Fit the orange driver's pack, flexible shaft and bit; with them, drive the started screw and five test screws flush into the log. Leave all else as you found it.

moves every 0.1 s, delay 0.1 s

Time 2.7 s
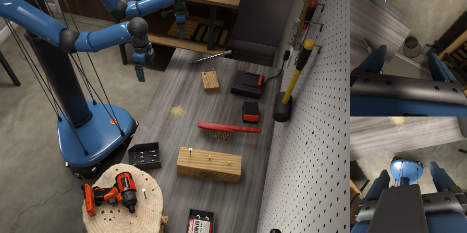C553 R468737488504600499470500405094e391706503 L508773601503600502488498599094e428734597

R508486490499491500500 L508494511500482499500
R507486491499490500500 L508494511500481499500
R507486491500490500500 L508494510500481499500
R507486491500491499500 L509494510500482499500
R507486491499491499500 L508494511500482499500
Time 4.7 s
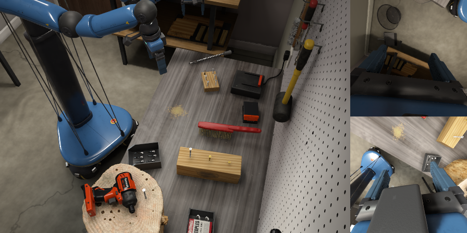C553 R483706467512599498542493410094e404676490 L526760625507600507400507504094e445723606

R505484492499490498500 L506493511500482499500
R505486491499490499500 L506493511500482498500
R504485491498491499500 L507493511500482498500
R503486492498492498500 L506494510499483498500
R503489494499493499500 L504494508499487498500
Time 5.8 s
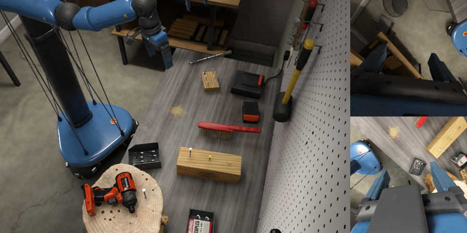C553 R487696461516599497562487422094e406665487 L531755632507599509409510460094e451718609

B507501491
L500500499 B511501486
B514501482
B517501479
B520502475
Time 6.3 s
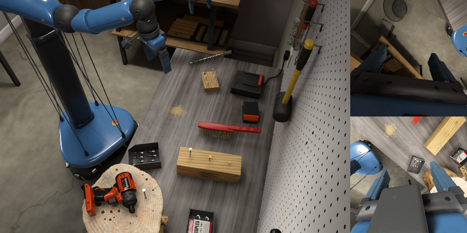C553 R485695453516599496559487420094e406665482 L536755623508599509407510464094e456718602

B523502472
B525501468
B526501466
B528502463
B530502461
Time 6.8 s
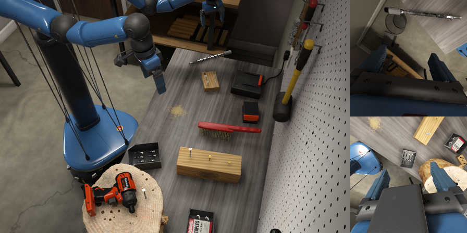C553 R481696429515599494549487414094e406665467 L551755592508599508404510474094e469718581

B532502460
B532502459
B532502459
B533501458
B533501459
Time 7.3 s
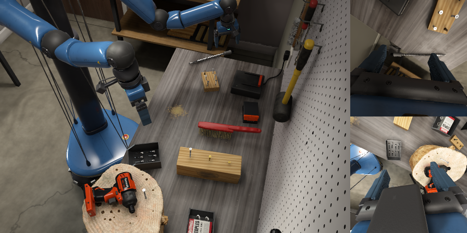C553 R471696398514599492535487407094e402665447 L565755548510599507401510490094e482718550

B531502459
B530502461
B529502463
B527502465
B525502468
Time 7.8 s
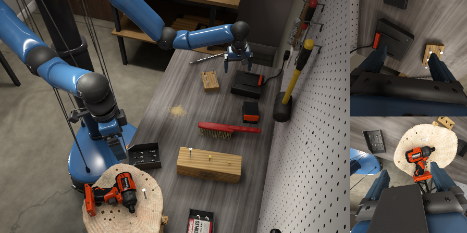C553 R456696369513599490521488403094e396665428 L572755503511599505401510505094e491718518

B523501471
B520501474
B517501478
B514501482
B511501486
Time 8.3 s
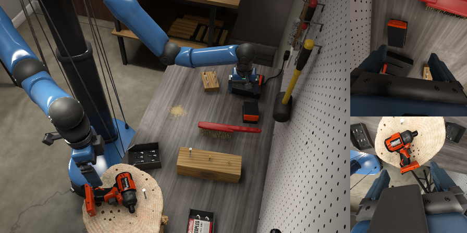C553 R443696350512599489510488401094e389665415 L573755471511599504402510515094e494718494

R500498502500500500500 B507501490
B504501495
hold
hold
R500499502
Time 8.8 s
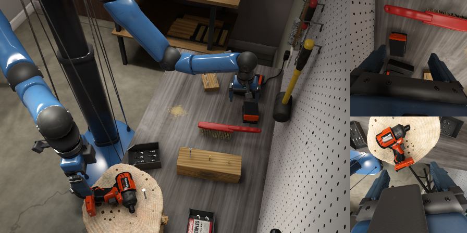C553 R439696344512599489507488401094e387665412 L572755461511599504402510519094e494718487

hold
hold
hold
hold
hold
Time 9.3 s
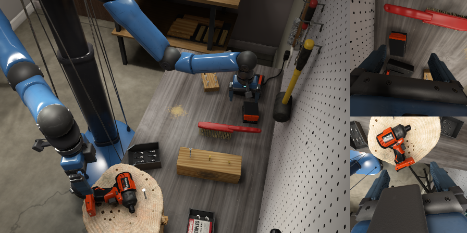C553 R439696345512599489507488401094e388665412 L572755462511599504402510519094e494718488

hold
hold
R500503501e500504500 L500503500e500504500
R500510500e500510500 L500510500e500510500
R500518500e500517500 L500517500e500517500
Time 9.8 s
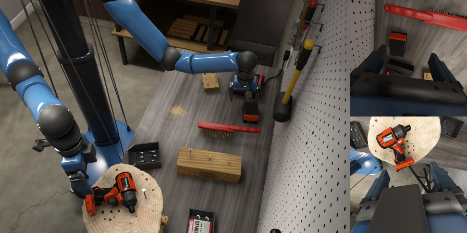C553 R440696345512599488507488401094e388665412 L572756462511599503402510518094e494719488

R500523499e500522500 L500523500e499521500
R500526500e499525500 L500527500e499523500
R500524500e500524500 L500524500e499522500
R499521500e500521500 L499520500e500521500
R499519501e500520500 L499519501e500520500
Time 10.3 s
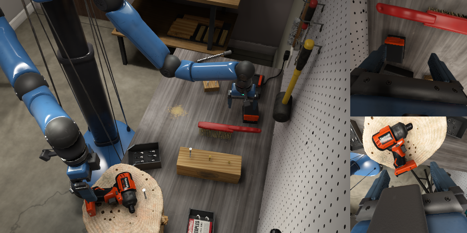C553 R440709345512599489507488401094e388677412 L573768462511599504402510518094e494730488

R499519501e500520500 L500520501e500520500
R500520500e500520500 L500520500e500520500
R500519500e500519500 L500518500e500520500
R500516500e500518500 L500515500e501519500
R500510500e501513499 L500510500e501516500
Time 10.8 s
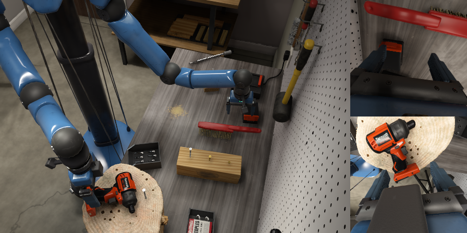C553 R439720345512599489507488401094e387688412 L572779462511599504402510519094e494741488

hold
hold
hold
hold
hold
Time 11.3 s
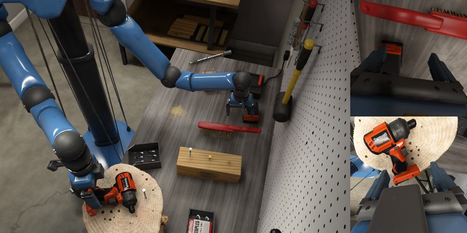C553 R439722345512599488507488401094e388691412 L572782462511599503402510519094e494745487

R496508506504500503500 L517504514501498503500
R492516512507499507500 L534508527502496506500
R492521514507499508500 L539508531502496507500
R494521514506500507500 L534508529501497506500
R496514509504500505500 L520504519501498503500
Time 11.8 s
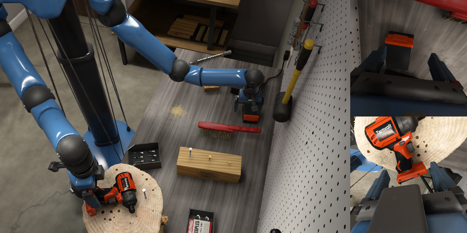C553 R437728349504600496509496400094e388691412 L584785470504600506401503514094e505735489

L506500506
hold
R497500499
hold
hold
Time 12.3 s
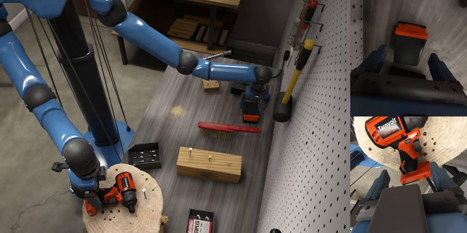C553 R436732351500600500509500400094e389692413 L589785475501600507401500513094e511728491

hold
L500500501
R500499500
R500499500
hold
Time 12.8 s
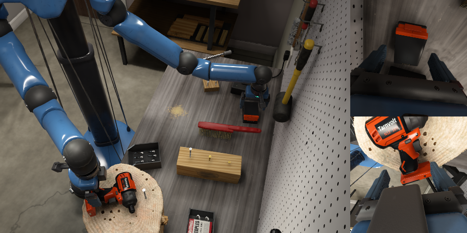C553 R436732351500600500509500400094e389691413 L589786475501600507401500513094e511728491

hold
hold
L500507500
L500514501
L500520501
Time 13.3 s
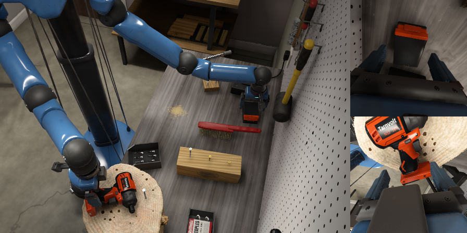C553 R436732351500600500509500400094e389691413 L589788475501600507401500513094e511728491

L500522501500499500500
L500521500
L501516500
L500509500
hold
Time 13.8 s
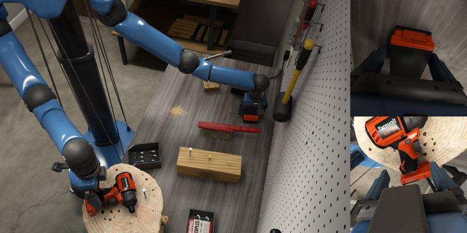C553 R436732351500600500509500400094e389691413 L589798475500600507401499512094e512726490

hold
L499499500500500500460
L500499501500500500460
L500500501500500500460
L500500500
L500500500500500500460
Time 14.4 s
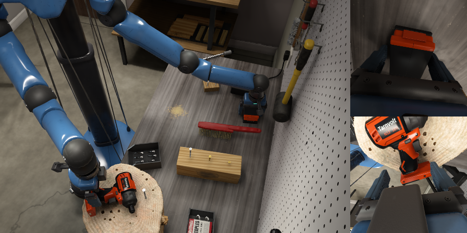C553 R436732351500600500509500400094e389691413 L589798475501600507401500512083e512726490

L500499500500500500460
L500498500500500500490
L500493500500500500490
L498488501500501499490
L490489503500507499500
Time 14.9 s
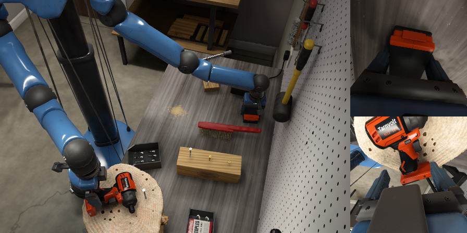C553 R436732351500600500509500400094e389691413 L589797475501600507401500512074e512726490

L481492506500514500500
L478494508500517500500
L478496508500517500500
L478498507500516500500
L478499507500516501500
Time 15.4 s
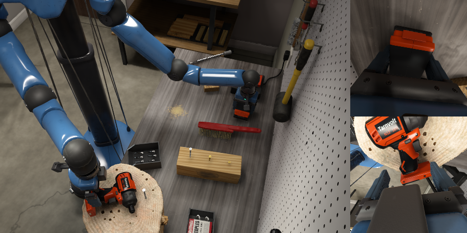C553 R436732351500600500509500400094e389691413 L579794479503600507408501538074e501740494

L478499507500517501500
L478498507500517500500
L478498507500516500500
L478499507500516500500
L477499507500516500500
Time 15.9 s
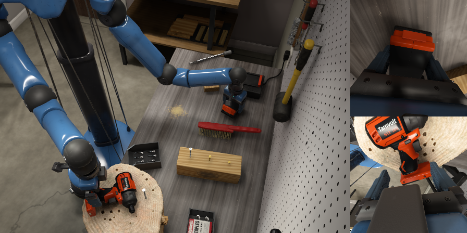C553 R436732351500600500509500400094e389691413 L567794483505600505424500565074e489751497

L478499507500517500500
L478500507500517500500
L479500507500516500500
L482500506500513500500
L486500505500510500500
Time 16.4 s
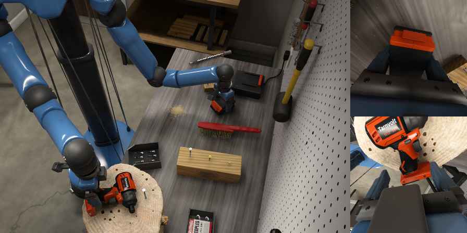C553 R436732351500600500509500400094e389691413 L556795486507600503448501585074e477758501

L492504503500506500500
L497508501
L500507500
L500505500500500500520
hold
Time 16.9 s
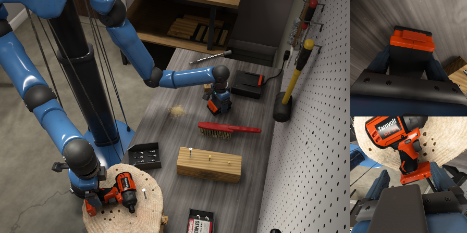C553 R436732351500600500509500400094e389691413 L553798487507600503454501589074e473760502

hold
hold
hold
hold
hold
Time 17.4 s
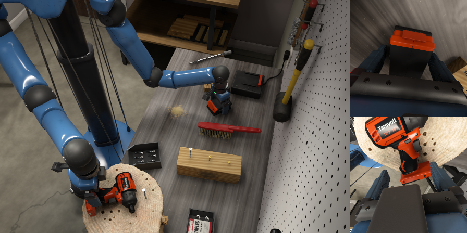C553 R436732351500600500509500400094e389691413 L553798487507600503454501589094e473760502

hold
hold
hold
R499500500
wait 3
L499499500502500497500
L498498499505500493500
R499499500 L496498498507500489500
R499500500 L496497498507500486500
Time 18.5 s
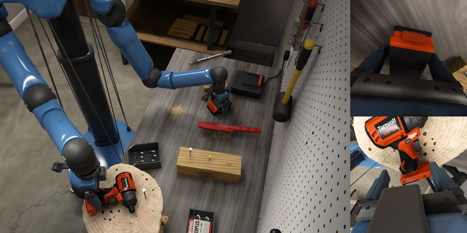C553 R436732351500600500509500400094e389691413 L552798487512599506454500589094e470761502

R499507500 L496498498507500485500
R499514500 L497498499508500485500
R499521500500499500500 L496499499508499485500
R499525501 L496501498508499485500
R500524500500499500500 L496502498508500486500
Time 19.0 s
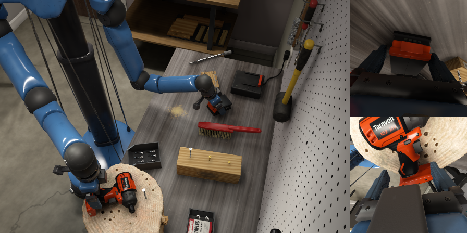C553 R435737351500600500510500400094e388695413 L550797486538590520454500589094e456765502

R500520500 L496502498508501486500
R500514500 L497501498507500487500
R499509501 L497501499505500490500
hold
R500501500
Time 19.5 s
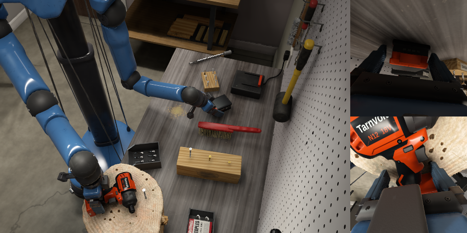C553 R435747351500600500510500401094e387699414 L549798485558575531454499589094e445767505

L500500500500500500500
R500499500500500500460 L500500500500500500460
R500499500500500499460 L500500500500500500460
R500499500500500499460 L500499500500500500460
L500499500500500500460
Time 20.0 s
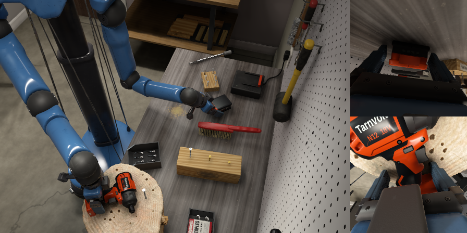C553 R435747351500600500510500401094e387699414 L548798485559574531454500589086e445767506

R500500501500500500460 L500499500500500500460
R500500501500500500460 L500499500500500500490
R500500500500500500490 L500499500500500500490
R500500500500500500490 L500499500500500500490
R500494500500500500490 L500494500
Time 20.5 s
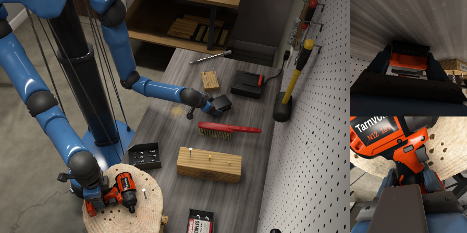C553 R435747351500600500510500401060e387700414 L548798485559574531454500589074e445767506

R500483500 L500483500
R500473500 L500474500
R499469501 L499471501
R499472502 L498477502
hold
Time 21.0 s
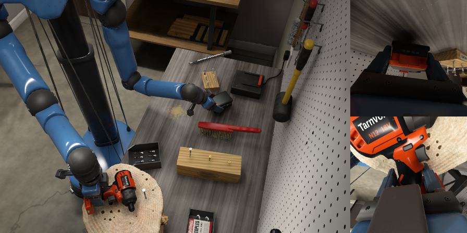C553 R436740351499600500510500401060e388696413 L549789485559575531454499589074e447767505

R500494501500500499500 L499497501
hold
hold
R499496500500500498500
R499495501
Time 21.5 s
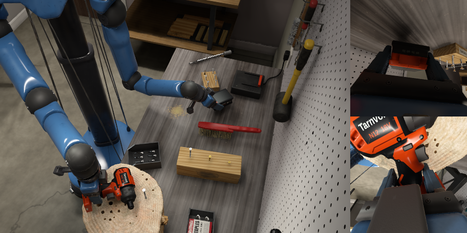C553 R436737351499600500510500401060e388694413 L549787485559575531454499589074e447767504

L499498501500500499500
R500496502500500498500 L499498501
hold
R499497500500500498500
hold
